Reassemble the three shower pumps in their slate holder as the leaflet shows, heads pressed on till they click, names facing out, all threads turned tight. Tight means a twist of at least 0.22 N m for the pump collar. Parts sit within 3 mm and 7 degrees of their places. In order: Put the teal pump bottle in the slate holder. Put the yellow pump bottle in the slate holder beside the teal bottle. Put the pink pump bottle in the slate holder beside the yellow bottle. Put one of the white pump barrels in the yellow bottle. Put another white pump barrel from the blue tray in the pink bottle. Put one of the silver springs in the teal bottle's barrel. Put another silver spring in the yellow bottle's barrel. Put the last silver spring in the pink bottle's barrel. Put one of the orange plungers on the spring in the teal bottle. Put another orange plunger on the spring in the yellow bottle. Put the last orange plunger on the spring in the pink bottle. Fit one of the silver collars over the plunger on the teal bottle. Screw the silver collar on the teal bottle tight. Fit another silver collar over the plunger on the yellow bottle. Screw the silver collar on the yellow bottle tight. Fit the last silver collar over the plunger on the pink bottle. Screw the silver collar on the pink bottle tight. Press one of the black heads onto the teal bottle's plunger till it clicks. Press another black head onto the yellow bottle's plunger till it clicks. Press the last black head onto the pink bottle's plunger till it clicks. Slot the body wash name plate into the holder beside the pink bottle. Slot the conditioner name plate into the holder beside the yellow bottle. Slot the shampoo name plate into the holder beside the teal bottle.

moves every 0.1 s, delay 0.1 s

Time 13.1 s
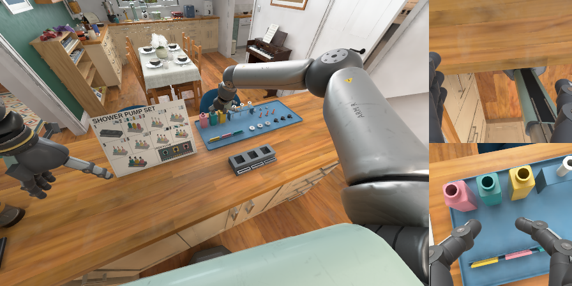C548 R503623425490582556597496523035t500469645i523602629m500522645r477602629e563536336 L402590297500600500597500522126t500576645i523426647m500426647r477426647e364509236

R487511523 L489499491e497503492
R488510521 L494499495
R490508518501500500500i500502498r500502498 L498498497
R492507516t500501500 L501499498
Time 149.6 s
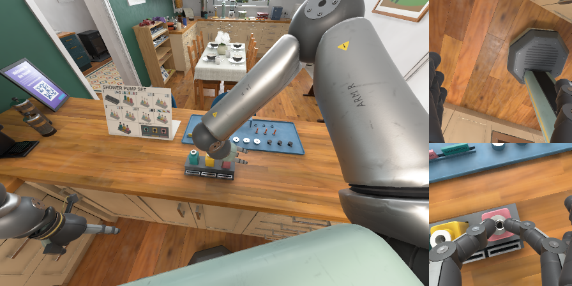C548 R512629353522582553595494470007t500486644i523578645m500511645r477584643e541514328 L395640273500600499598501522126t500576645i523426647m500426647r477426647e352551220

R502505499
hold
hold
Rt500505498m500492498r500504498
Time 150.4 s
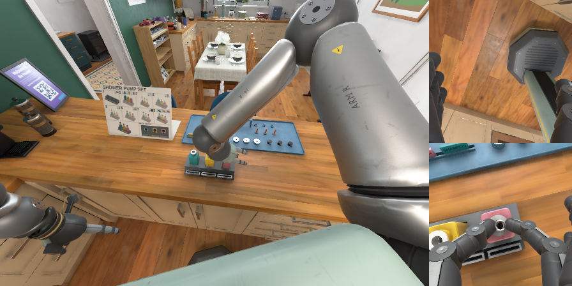C548 R512630354522582553595494470009t500486644i523578645m500513646r477584643e540515329 L395640273500600499598501522126t500576645i523426647m500426647r477426647e352551220

Rt500498500m500500499r500502500
Rt500496501i500504498m500503500r500504498
Rt500494501m500504500
R501500499t500494501i500504498
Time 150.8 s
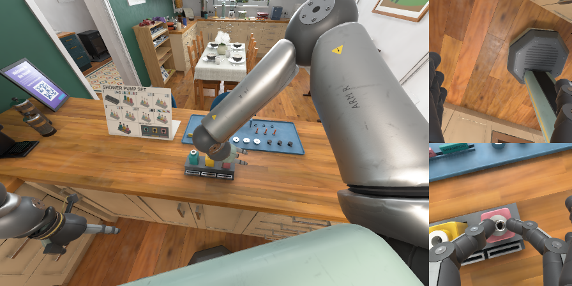C548 R512630353522582553595494470012t500485644i523580644m500514645r477587641e540515329 L395640273500600499598501522126t500576645i523426647m500426647r477426647e352551220

Rt500494501m500501500r500499500
Rt500495501r500500501
Rt500495501r500499501
Rt500498500i500505497r500502499
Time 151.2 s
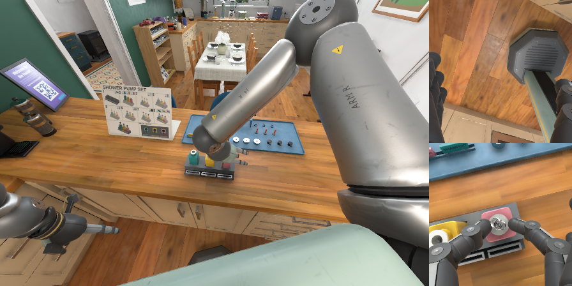C548 R512630353522582553595494470019t500480644i523582643m500516645r477587641e540515329 L395640273500600499598501522126t500576645i523426647m500426647r477426647e352551220

Ri500511493m500501500r500509493
Rt500501500i500515490m500502501r500507495
Ri500513491r500513490
Ri500510493m500502501
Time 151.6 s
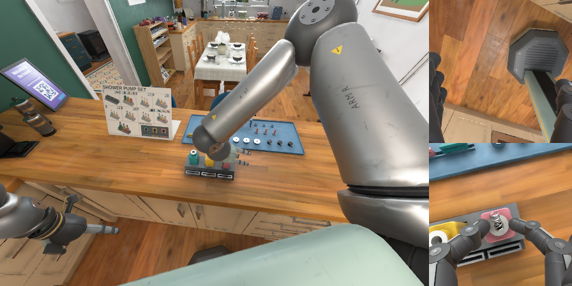C548 R512630353522582553595494470021t500479644i523594635m500517646r477592638e540515329 L395640273500600499598501522126t500576645i523426647m500426647r477426647e352551220

R501497499r500507494
R501492499i500503498r500504496
R502490500498500501500i500501499
R502491503493498501500
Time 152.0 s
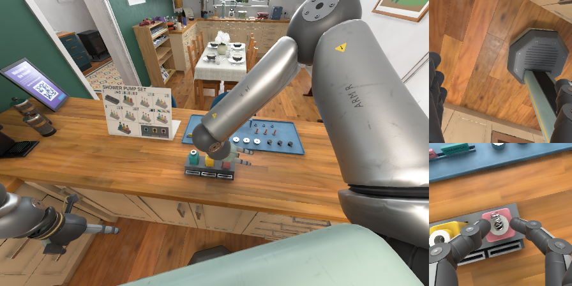C548 R512628353522582553595494470021t500479644i523602629m500519647r477601631e540514328 L395640273500600499598501522126t500576645i523426647m500426647r477426647e352551220

R502493505487496502500
R502495507481495503500i500503498
R501496508476494503500e540507503
R501497509473493504500i500502498e535517506
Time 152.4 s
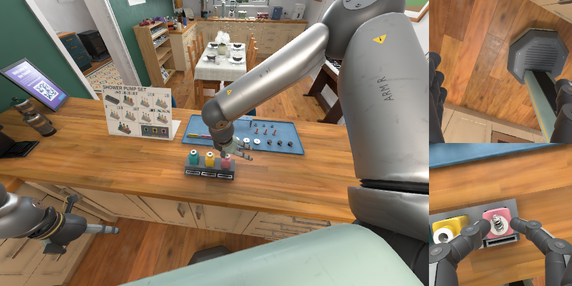C548 R512626355517592534597491477021t500479644i523601630m500519647r477602629e554512329 L395640273500600499598501522126t500576645i523426647m500426647r477426647e351551220

R501499510472493504500e522519507
R501500510472493504500
R501500510472492503500
R501501509473492503500
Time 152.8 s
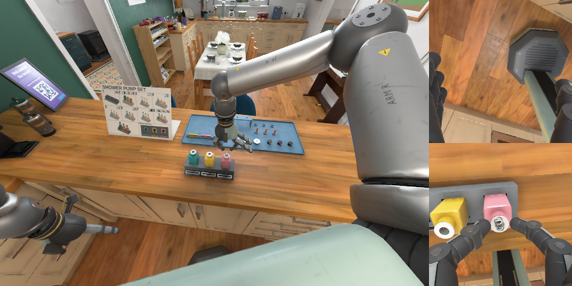C548 R511626359510599494599489491021t500479644i523603629m500519647r477602629e563519331 L395639273500600499598501522126t500576645i523426647m500426647r477426647e351551219

R501501507475493503500
R501501505479495503500
R501503503486497503500
R501505502493498501500
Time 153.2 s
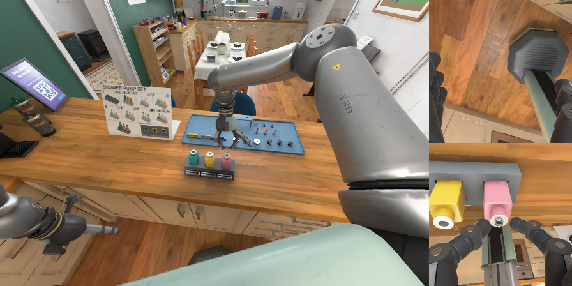C548 R511627361508592462600493503021t500480644i523603629m500519647r477602629e550525334 L395640273500600499598501522126t500576645i523426647m500426647r477426647e352551219

R502505500497499500500
hold
hold
hold
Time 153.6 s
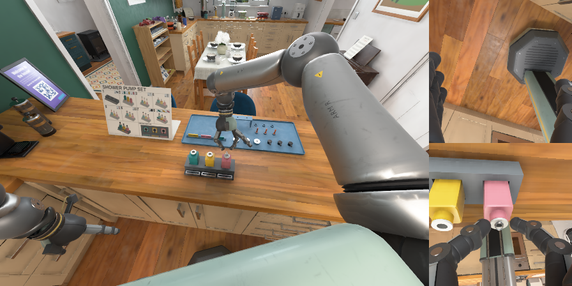C548 R511628362508590458600494505021t500480644i523603629m500519647r477602629e545528335 L395639273500600499598501522126t500576645i523426647m500426647r477426647e352551219

R501501496
R500503493
R501503491
R501503491m500498500
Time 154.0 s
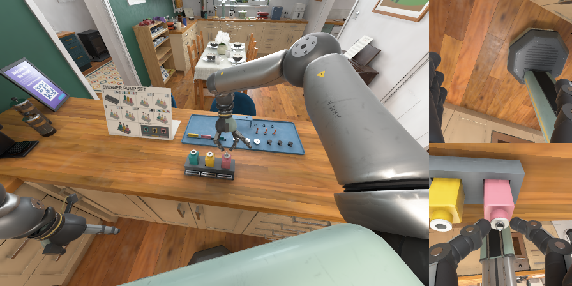C548 R511629360508590458600493505021t500480644i523603629m500519647r477602629e547529335 L395639273500600499598501522126t500576645i523426647m500426647r477426647e352551219

R502503492501500500500t500504500m500495500
R502503493
R501501496m500495500
Rt500504500m500496500
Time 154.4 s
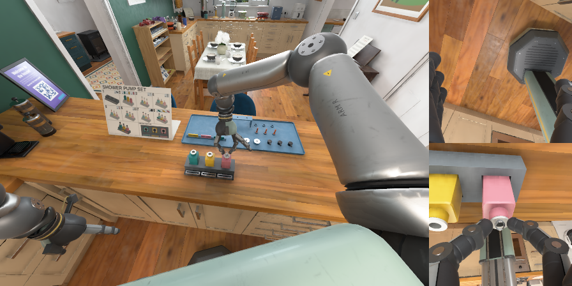C548 R511631358508591458600493505014t500483644i523603629m500514647r477602629e549529335 L395639273500600499598501522126t500576645i523426647m500426647r477426647e351551219

Rt500504500
hold
Ri500499501m500495498r500499501
Rt500504498i500495504m500490496r500496503
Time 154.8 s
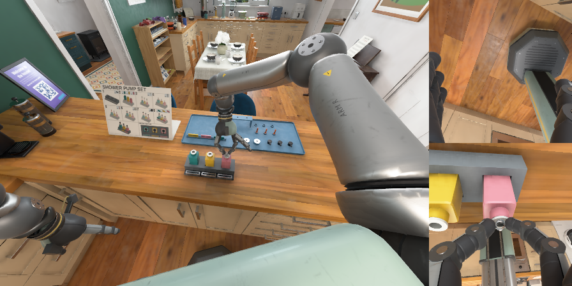C548 R511631357508591458600493505010t500485645i523602629m500513647r477602629e549529335 L395639273500600499598501522126t500576645i523426647m500426647r477426647e352551219

Rt500506497i500494505m500486494r500494505
Ri500494505m500488495r500494505
R502499499t500508497i500494505m500488495r500494505
R502495500i500494505r500493505
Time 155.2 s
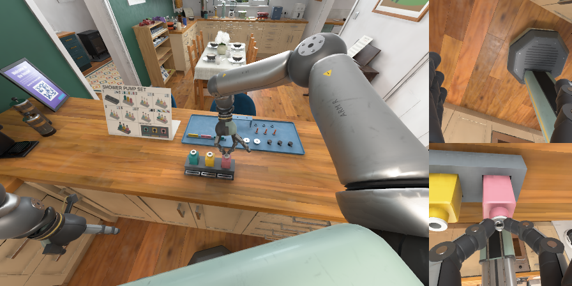C548 R511631358508591458600493505007t500485644i523596634m500510646r477596634e549529335 L395639273500600499598501522126t500576645i523426647m500426647r477426647e352551219

R502491501i500493505r500493504
R501491500505500501500i500493504r500493504
R501494498510500501500i500496502r500493504
R502494495517500500500i500495503r500494504
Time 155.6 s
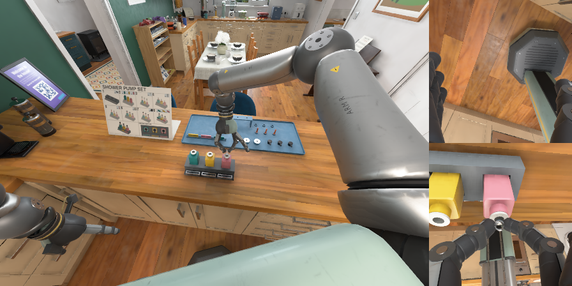C548 R511628358508593463600494505007t500486644i523588640m500510646r477588639e551527334 L395640273500600499598501522126t500576645i523426647m500426647r477426647e352551219

R502494492523500500500i500493504r500494503
R501494491527500501500r500494503
R501494490529501502500i500497502r500494503
R501496491529502501500i500498501
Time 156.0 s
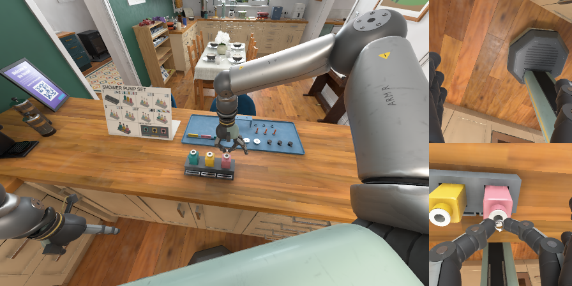C548 R511626356508600497600493502007t500486644i523582644m500510646r477581643e565520331 L395639273500600499598501522126t500576645i523426647m500426647r477426647e351551219

R501499492529502500500e498488495
R500501493528503500500i500500499e483490499
R500502493527504500500i500500499
R501503494524504500500i500498500
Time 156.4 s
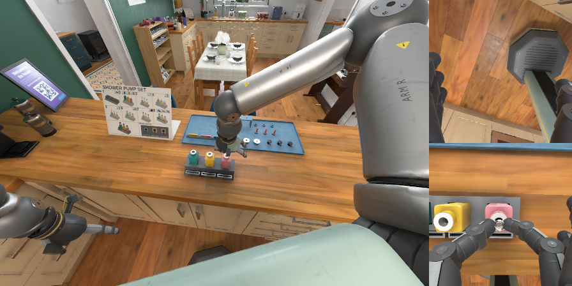C548 R511626354508592538600493496007t500486644i523580644m500510646r477578645e565516329 L395640273500600499598501522126t500576645i523426647m500426647r477426647e351551220

R501502495520503499500
R501501497514502499500
R501501498509501500500
hold
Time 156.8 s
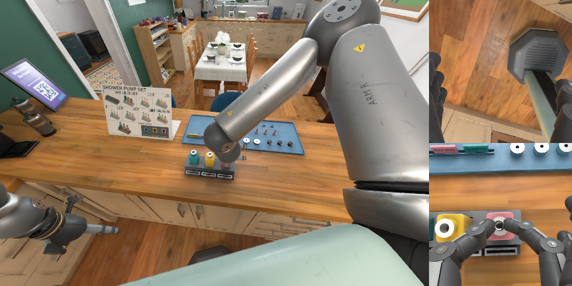C548 R511627353510579560599494491007t500486644i523578644m500510646r477578645e550516330 L395640273500600499598501522126t500576645i523426647m500426647r477426647e352551220

R503500499501501500500
hold
hold
R501500498501500500500
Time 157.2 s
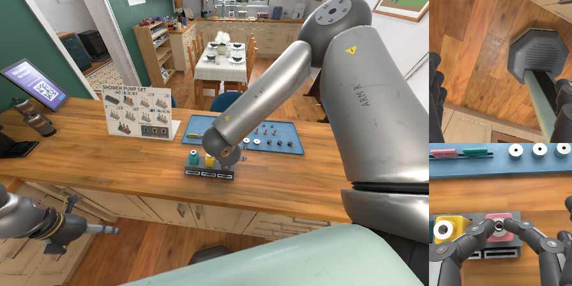C548 R512627353510578562599495490007t500486644i523578644m500510646r477578645e547517330 L395640273500600499598501522126t500576645i523426647m500426647r477426647e351551220

R501500498503500500500
R501501498504500500500e486499498
R501501498504500500500e485495497
R501500499e491497498
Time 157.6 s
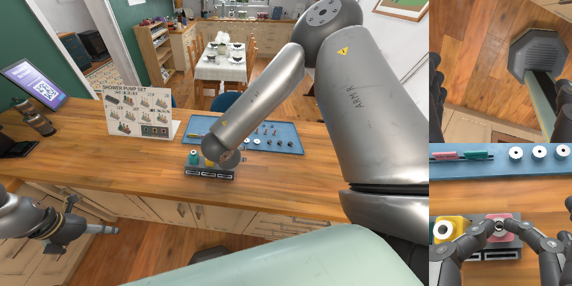C548 R511627353510575565599495490007t500486644i523578644m500510646r477578645e543516330 L395640273500600499598501522126t500576645i523426647m500426647r477426647e352550220

Re498499500
hold
hold
hold
